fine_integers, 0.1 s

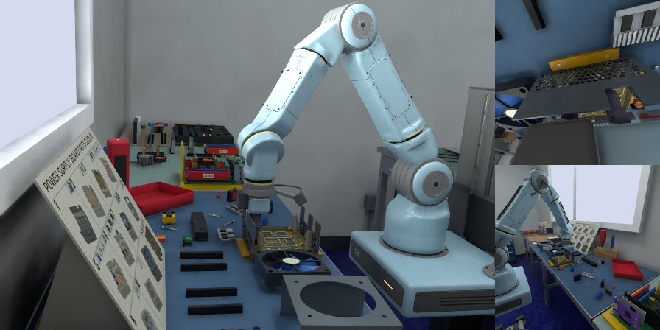R 485 89 43, 0 0 -100, 1 -100 0, 29. Base. Camera 693 1067 411, -18 -96 -21, -98 17 6
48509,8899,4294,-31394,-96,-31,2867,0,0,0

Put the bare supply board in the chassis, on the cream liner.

48510,8899,3694,-31398,-109,-34,0,1,16,0
